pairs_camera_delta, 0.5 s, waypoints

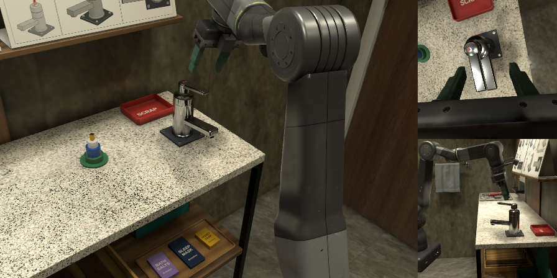R -7 -178 1043, -33 69 64, 82 -12 55, 66. Base. Camera 1471, 8 -82 -56

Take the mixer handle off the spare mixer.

position x=-48 y=-12 z=-1 rotation rx=+9.3 ry=-4.7 rz=-8.6 | base forward=+0 left=+0 turn_left=+0.0
